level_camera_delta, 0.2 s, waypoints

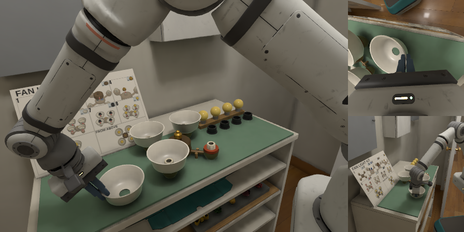R -209 378 369, 27 93 24, -69 36 -63, 3. Base. Camera 429, -3 43 90, 100 7 0

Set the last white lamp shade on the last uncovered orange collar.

R501472500500500501497 B499500499
